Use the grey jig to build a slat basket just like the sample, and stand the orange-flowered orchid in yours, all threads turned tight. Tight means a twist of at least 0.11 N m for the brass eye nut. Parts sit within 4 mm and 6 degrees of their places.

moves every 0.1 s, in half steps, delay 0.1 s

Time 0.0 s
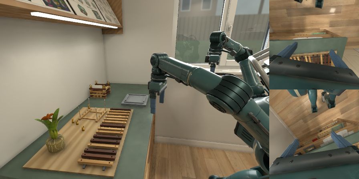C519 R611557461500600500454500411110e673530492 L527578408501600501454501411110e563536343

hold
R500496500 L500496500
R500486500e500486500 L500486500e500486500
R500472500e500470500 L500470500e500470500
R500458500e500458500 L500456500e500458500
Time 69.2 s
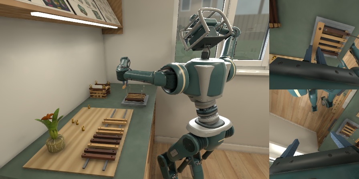C519 R613525557500600500411500454110e682498547 L481601562500600500598500481015e481556487

L530502494498500498500
L520504496496500498500
L510508498496500498500
L504512500496500498500
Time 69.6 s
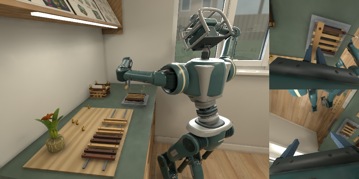C519 R613525557500600500411500454110e682498547 L485602561501600498598498481015e481556487

L500514500496500496500
L500514500496500496500
L498512500
L498512502
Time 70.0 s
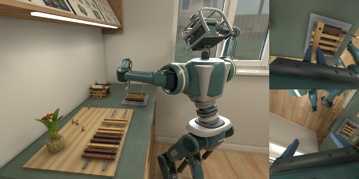C519 R613525557500600500411500454110e682498547 L485605561504600495598495481015e482557489

L500512502
L500512500
L500508500
hold
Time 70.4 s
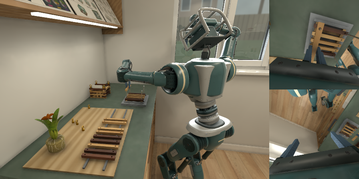C519 R613525557500600500411500454110e682498547 L485607561504600495598496481015e482558489

hold
hold
L500512500504500504500
L500530498508500506500
L500556498506500504500
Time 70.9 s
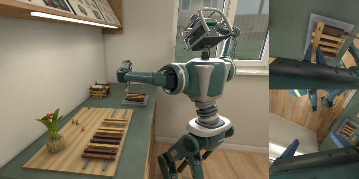C519 R613525557500600500411500454110e682498547 L485610561501600498598498481015e481560487

L500574500504500502500
L500568500
L500546500502500500510
L500522500500500500509
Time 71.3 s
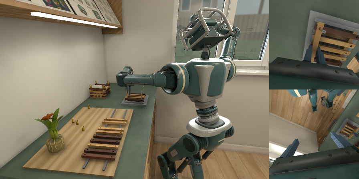C519 R613525557500600500411500454110e682498547 L485623561500600500598500481015e481565486

hold
hold
hold
hold
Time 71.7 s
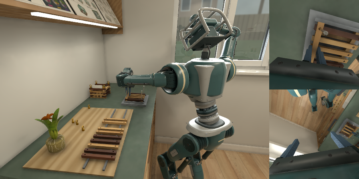C519 R613525557500600500411500454110e682498547 L485624561500600500598500481024e481566486

L500496500
L500478500
L500452500
L500422500
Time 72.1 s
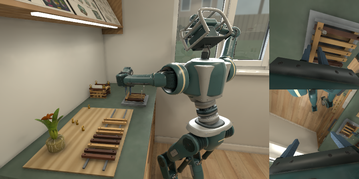C519 R613525557500600500411500454110e682498547 L485619561501600500598499481024e481564486

L500404494500498500500
L496416466500490500500
L488442432500480500500
L481472404500472500500
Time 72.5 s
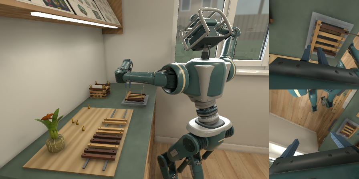C519 R613525557500600500411500454110e682498547 L484603554500600500599500488024e478557479

L479492392500468500500
L481504386500466500500
L481506386500466500500
L481506386498466500500
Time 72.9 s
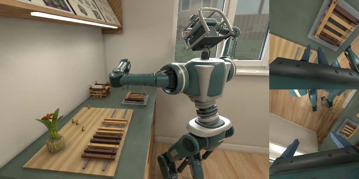C519 R613525557500600500411500454110e682498547 L480602531500600501599500512024e473558456

L479510386498464498500
L479512386500466498500
L481512386500466498500
L481512386498466500500
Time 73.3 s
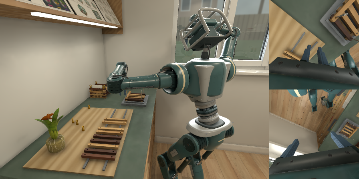C519 R613525557500600500411500454110e682498547 L476604507500600501593500537024e476557432

L481512388498466500500
L481514388500466500500
L479512386500466500500e559490398
L479512386498466498500e563498406
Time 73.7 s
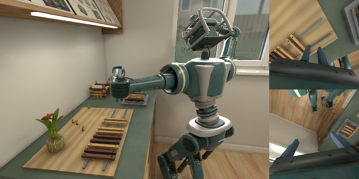C519 R613525557500600500411500454110e682498547 L472606483500600500581500559024e487554409

L481512388500466498500
L481514388500466500500
L481514386498466500500
L479512386498466500500
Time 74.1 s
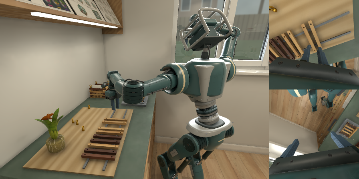C519 R613525557500600500411500454110e682498547 L468609459500600500564500577024e503553392

L479512388500466500500e574496450
L481518388500466500500e570504458
L481522390500466500500
L481526390498468500500
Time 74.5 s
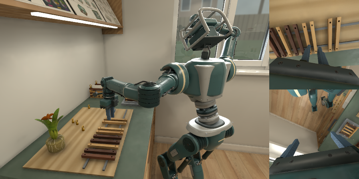C519 R613525557500600500411500454110e682497547 L464612435500600501543499590024e518552383

L479530390498468500500
L481536394500468500500e540506484
L481540400500470500500e532512488
L485536420500476500500e522514492
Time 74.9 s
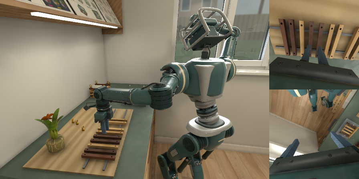C519 R613525557500600500411500454110e682498547 L460619413500600501521499598024e526553379

L490526444498482500500e510512496
L496514472e506502498
hold
L500500500
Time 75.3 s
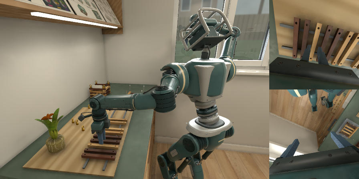C519 R613525557500600500411500454110e682498547 L459623405500600500513500599024e527554379

L498498502500500500500
hold
L500502502
L502516500
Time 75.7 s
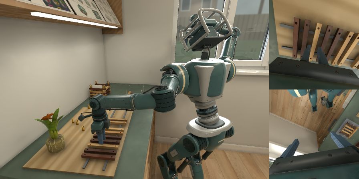C519 R613525557500600500411500454110e682498547 L458623405500600500513500599024e527554379

L502532500
L500540500
L500536500
L500522500
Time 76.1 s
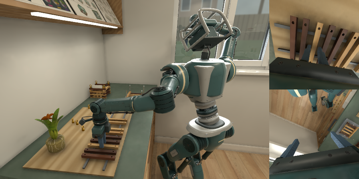C519 R613525557500600500411500454110e682498547 L459630405500600500513500599024e526556379

hold
hold
L500500500500498500476
Le502506498
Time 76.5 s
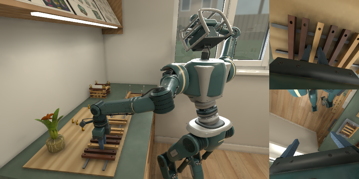C519 R613525557500600500411500454110e682498547 L459631405500600500513500599018e526556379

L500500500500500500500
hold
L500496500
L500478500
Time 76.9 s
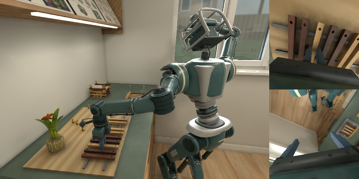C519 R613525557500600500411500454110e682498547 L459631405500600500513500599015e526557379

L502456506500502500500
L512440532500510500500e508486498
L522436562500520500500
L531450586500526500500
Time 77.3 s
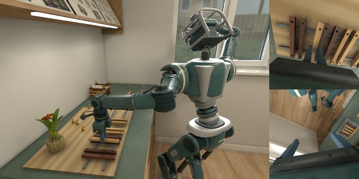C519 R613525557500600500411500454110e682498547 L461620412500600500520500598015e527553379

L535468600500530500500
L537478608500534500500e470498510
L537478608502534500500e460502516
L537478608502534500500e452504520
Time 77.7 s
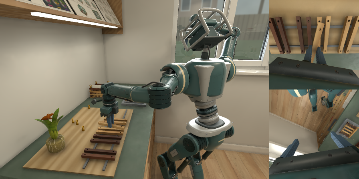C519 R613525557500600500411500454110e682498547 L468614434499600500542500591015e522552381

L539478608500534498500
L537478608500534500500
L537478608500534500500
L537476608502532500500
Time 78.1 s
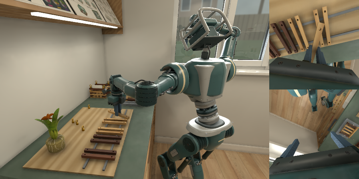C519 R613525557500600500411500454110e682498547 L476610457500600500563501577015e508552388

L537478608500532500500e416512567
L537478608500534500500e415518579
L537478608500534500500
L539476608502534500500
